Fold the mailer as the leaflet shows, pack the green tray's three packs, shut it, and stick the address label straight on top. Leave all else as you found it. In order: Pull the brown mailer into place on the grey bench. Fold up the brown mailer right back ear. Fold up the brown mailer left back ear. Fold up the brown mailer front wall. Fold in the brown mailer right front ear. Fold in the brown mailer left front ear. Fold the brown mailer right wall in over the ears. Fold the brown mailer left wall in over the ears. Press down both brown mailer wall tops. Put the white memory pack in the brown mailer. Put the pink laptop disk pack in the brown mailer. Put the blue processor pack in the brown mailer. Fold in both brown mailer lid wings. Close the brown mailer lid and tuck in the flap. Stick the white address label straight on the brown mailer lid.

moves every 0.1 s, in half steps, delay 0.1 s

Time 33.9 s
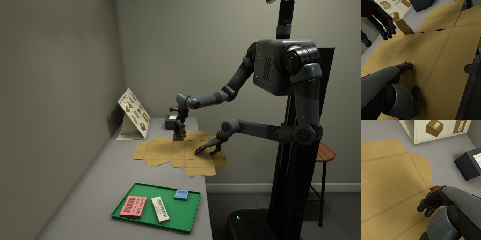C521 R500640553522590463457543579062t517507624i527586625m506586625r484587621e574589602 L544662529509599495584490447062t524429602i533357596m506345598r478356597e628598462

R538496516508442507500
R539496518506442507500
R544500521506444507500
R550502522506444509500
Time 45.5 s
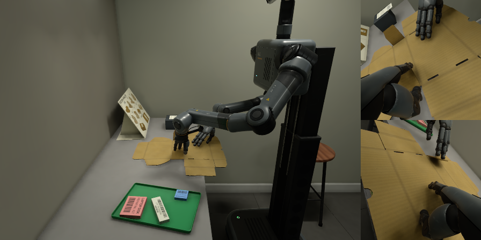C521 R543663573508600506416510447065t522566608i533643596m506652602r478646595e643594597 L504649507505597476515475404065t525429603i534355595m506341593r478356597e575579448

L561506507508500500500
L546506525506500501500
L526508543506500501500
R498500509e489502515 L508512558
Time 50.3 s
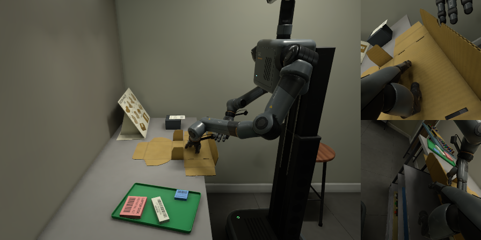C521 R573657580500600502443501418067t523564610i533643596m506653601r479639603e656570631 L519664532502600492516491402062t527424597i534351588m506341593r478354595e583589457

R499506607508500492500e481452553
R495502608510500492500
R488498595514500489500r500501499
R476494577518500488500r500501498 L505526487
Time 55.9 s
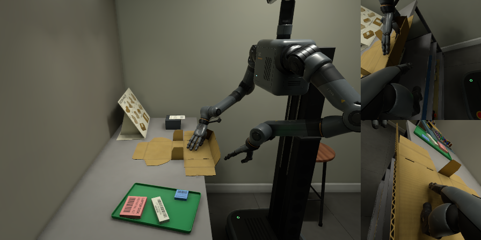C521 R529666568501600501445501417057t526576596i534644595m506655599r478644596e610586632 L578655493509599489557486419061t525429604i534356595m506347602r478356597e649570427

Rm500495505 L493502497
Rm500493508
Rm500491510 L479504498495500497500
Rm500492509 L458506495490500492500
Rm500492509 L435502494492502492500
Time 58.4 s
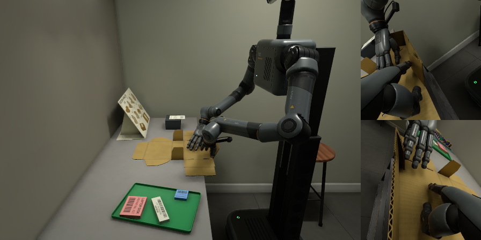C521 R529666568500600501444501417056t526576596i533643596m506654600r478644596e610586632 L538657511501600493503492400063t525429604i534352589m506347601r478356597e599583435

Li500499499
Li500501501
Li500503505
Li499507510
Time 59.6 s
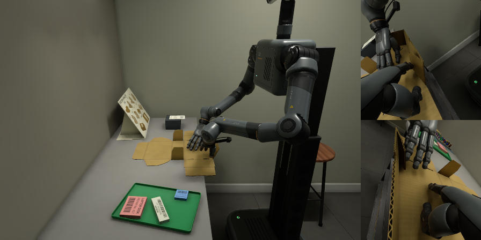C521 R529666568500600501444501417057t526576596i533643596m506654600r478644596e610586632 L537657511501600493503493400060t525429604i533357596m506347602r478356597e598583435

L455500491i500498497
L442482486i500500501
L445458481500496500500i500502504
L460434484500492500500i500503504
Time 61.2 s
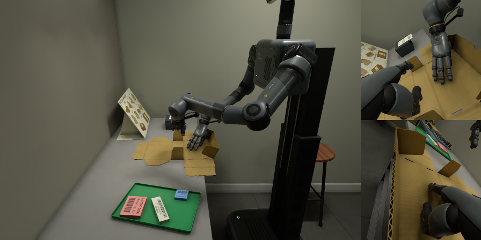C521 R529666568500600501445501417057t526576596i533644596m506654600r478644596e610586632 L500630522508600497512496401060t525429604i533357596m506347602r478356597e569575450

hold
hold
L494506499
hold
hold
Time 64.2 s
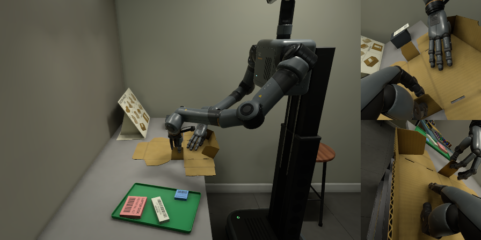C521 R529666568500600501444501417057t526576596i534644595m506654600r478644596e610586632 L495648522508600497513496401021t518456621i525441621m506394624r484419621e566577459

Lt503484494
Lt504479491m500499500
Lt504479490
hold
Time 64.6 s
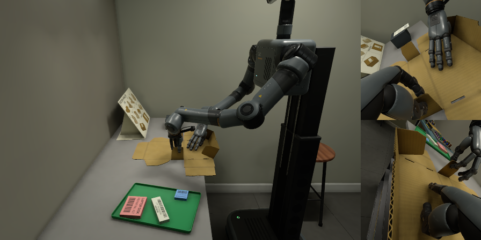C521 R529666568500600501444501417057t526576596i534644595m506654600r478644596e610586632 L495648522508600497513496401021t519453621i525440622m506390624r484419621e566577459

Lt503482491
hold
L498504498
L515500501495502505500
L533496501490504510500
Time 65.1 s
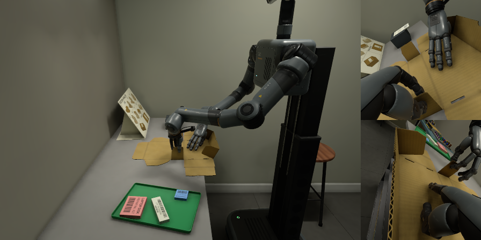C521 R529666568500600501445501417057t526576596i534644595m506654600r478644596e610586632 L495648522508600497513496401021t518452621i525439622m506390624r484419621e566577459

L546500502488504513500
L550508503487504513500
L552516505487504513500
L550526505486504511500
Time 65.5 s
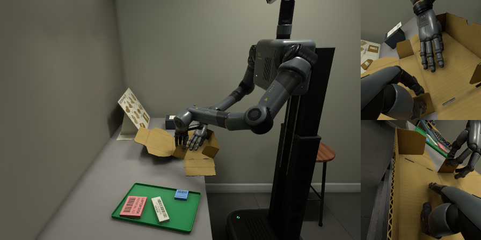C521 R529666568500600501445501417057t526576596i534645595m506654600r478644596e610586633 L503646522497599489512489401020t517451620i525438623m506390624r484419621e574580452

L546536506488502511500
L540544506490502510500
L533550503490504508500
L525550501491502506500
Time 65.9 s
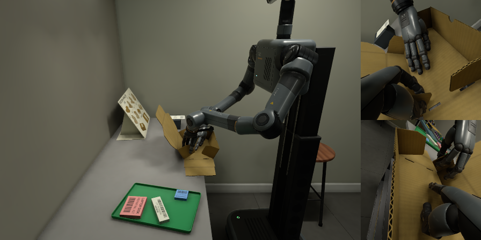C521 R529666568500600501445501417057t526576596i534645594m506654600r478644596e610586632 L512651523487597481512482402021t518451620i525437623m506390624r484419621e581584449

L515538501
hold
Lt501498497m500498500
Lt500500498m500497500
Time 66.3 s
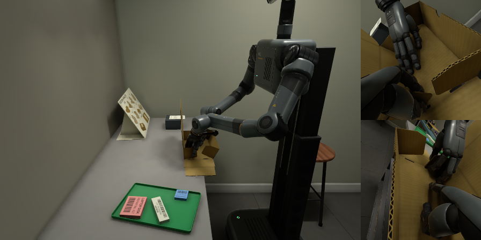C521 R529666568500600501444501417057t526576596i534645594m506654600r478644596e610586632 L515655523482596479513481403021t519451620i525436623m506391624r484419621e584586449

Lt500500499m500496501
Lt502493496
Lt503485494m500495500
Lt504483493m500493499
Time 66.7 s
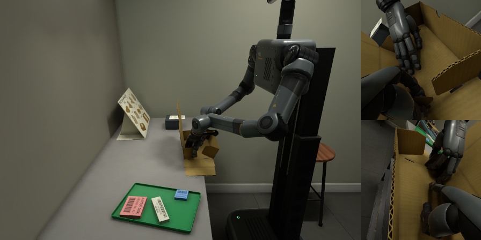C521 R529666568500600501444501417057t526576596i534645594m506654600r478644596e610586632 L515655523482596479513481403024t518458621i524443621m506391625r484419621e585586449

R503530505
R503506505 L504522499499502494500m500498499
R505476505512502489500 L503524497503502495500m500497498
R508438508512508491500i500501499m500500499 L503524495505502495500m500495497
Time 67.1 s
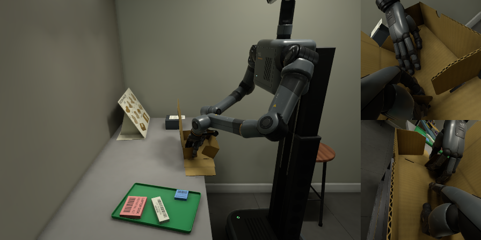C521 R529665568501600502444502417058t526574599i534645594m506653602r478644596e610586633 L515655523482596481513483402023t518456621i525441622m506391625r484419621e585586448

R509404514511514494500t499496504m500505495 L503522497503502495500t502485494m500493498
R516394519510524492500m500505494 Lt501486494m500493499
R525404529510530492500i500499501m500501499e539488510 Lt500486494m500497501
R532434552507524494500i500499501
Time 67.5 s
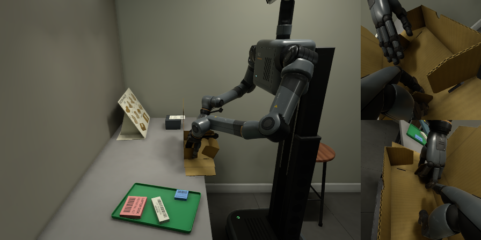C521 R532647571507599508436510424067t523566609i534646593m506654601r478644597e615584636 L515657523483597486512488402023t519455621i525440622m506389623r484419621e586586447

R538464580502514498500i500499502
R540484600500506500500i500498502
R540492608498504500500
R542498608498502500500i500502498e567422536
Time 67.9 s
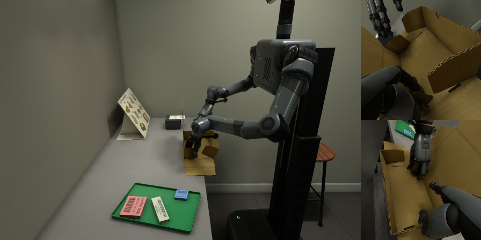C521 R540637586509599509427513433066t523566609i533644595m506653601r478644596e628574643 L515657523483598486512488401023t518455621i525440622m506390624r484419621e586586447

R543502601498502502500 L502518498
R553516593497500503500
R563532584495500503500 L502518498
R569552573495502505500
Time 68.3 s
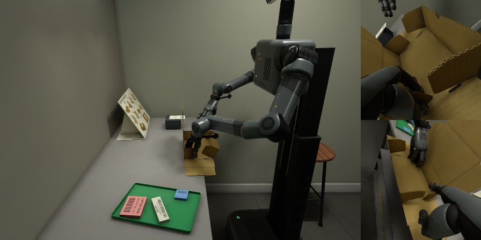C521 R551637607507600507426510434066t523566609i533644595m506653602r478644596e643557649 L515657523483598487512489401023t518455621i525440622m506390624r484419621e586586447

R569566563493502508500
R564580549492500510500e516472500
R551590538490502510500e497492505
R533604528488504513500e485532497
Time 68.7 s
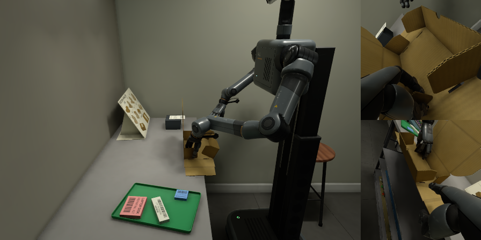C521 R566650620501600501425501434066t523566609i534644595m506653602r478644596e650547650 L515657523483598486512488401023t518455621i525440622m506390624r484419621e586586447

R513608520489506515500e497578468
R498598509489508515500e512602442
R490578500488506513500e508596435
R467548497492502510500e485568460 Lt503487494m500499501
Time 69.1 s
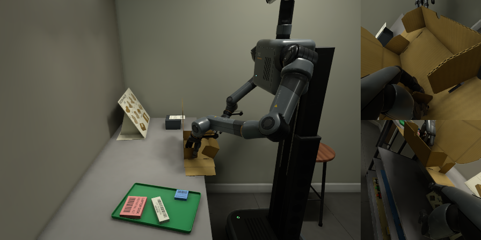C521 R570671624490599492423487438066t523566609i534644595m506653602r478644596e650560643 L515657523483598486512488401023t518455621i525440622m506390624r484419621e586586447

R444520498495500505500
R441496503
R452476506500498500500 Lm500500501
R466438505502496498500 Lt502486494m500499501
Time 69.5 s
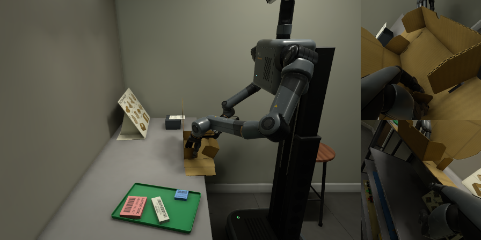C521 R562677624485598488423481440066t523566609i534644595m506653602r478644597e645570639 L515656523483598487512489401023t519455621i525440622m506390624r484419621e586586447

R473404506505492495500r500500501e489420562 Lm500497501
R465392499510486490500e463396576
R453394490513480485500i500502497m500501499e436396571
R450400470511480485500i501504495r500500499e434410553
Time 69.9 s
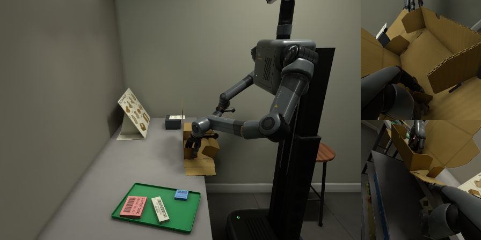C521 R555659625489599492426486434065t523566609i533643596m506652602r478645597e641556651 L515656523482598487512489401023t519455621i525440622m506390625r484419621e586586447

R455412453510482488500r500502498
R457438444507480494500r500503496
R455464444502474498500i500503495
R455486455496468501500i500503495
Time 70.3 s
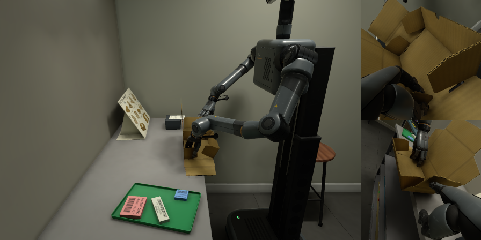C521 R545641617498600499436498423067t523566609i534646593m506653601r478644597e628542659 L515656523482598487512489401023t519455621i525440622m506390625r484419621e586586447

R456498467493464504500i500502496
R455506465489464505500i500497503
R456512458485466505500i499493509
R465516461485476505500
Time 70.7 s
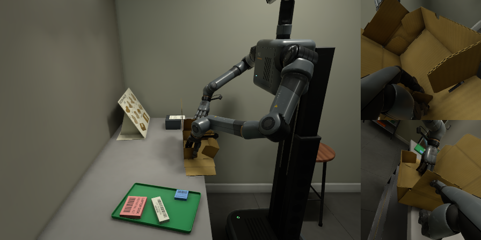C521 R536639608497600494458493409067t523566609i534647591m506653601r478646596e618550659 L515656523482598487512489401023t519455621i525440622m506390625r484419621e586586447

R475518469486484503500i499496506
R486512481492492502500i500499501m500501498
Ri500501499m500502497
Ri500502498m500503496
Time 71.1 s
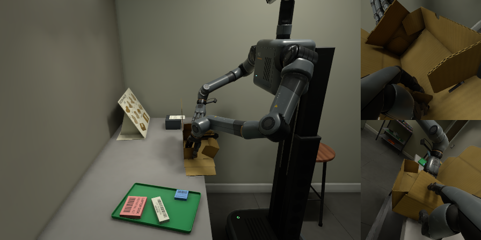C521 R531642601495598483471483406064t523566609i533640599m506652602r478646596e613560655 L515656523482598487512489401023t519455621i525440622m506390625r484419621e586586447

Ri500502498m500503496
R498502498500500500500t497480510i498484514m500470521r502479518
R491496486494498501500t495453515i494440528m500409518r506443526
R484490473486494503500m500407513r506441521
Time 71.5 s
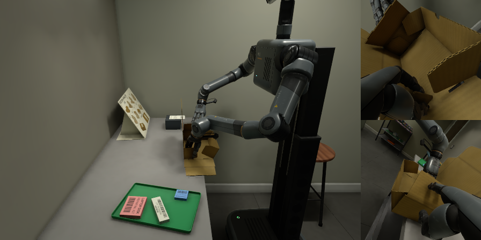C521 R531642600494598483471482406066t523563611i533640600m506651603r478642600e613560655 L515656523482598487512489401023t519455621i525440622m506390625r484419621e586586447

R477488462479492505500t496464506i496461512r504461507
R474486455473490506500t498482501i498480501m500496500r501487500
R475490458470490504500i499489499m500515505r501494499
R475496462468490505500m500518506
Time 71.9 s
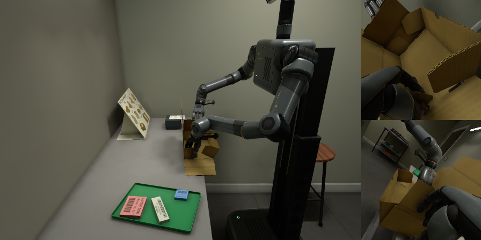C521 R527639592492594468477467408038t517516624i527581625m506562618r484586622e611566651 L515656523482598487512489401023t519455621i525440622m506390625r484419621e586586447

R479508472466492505500m500511503
R485518479471492506500i500505501
R491522475486494503500i501509501m500504501
R496526470506498499500i501511502
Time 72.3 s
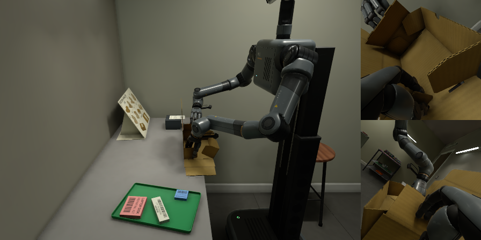C521 R524639585491584446486445417045t517513624i526570623m506579624r484581621e607576643 L515656523482598487512489401023t519455621i525440622m506390625r484419621e586586447

R498526474521500495500i501512502m500501500
R500526484531500493500i501511501e488478519
R500528492534498495500i501508500m500499500e482474520
R500532498532498495500i501506500
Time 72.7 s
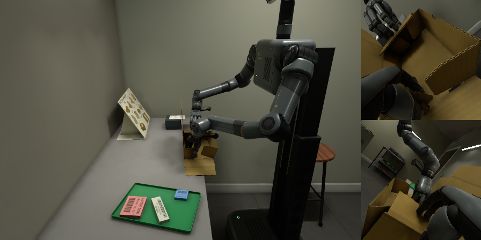C521 R523642581493589455486455412052t517513624i527580625m506582625r484581621e604576644 L515656523482598487512489401023t519455621i525440622m506390625r484419621e586586447

R498528502523498495500i500499500
R499522504512500497500i500497500
Ri500496500
Rm500497503
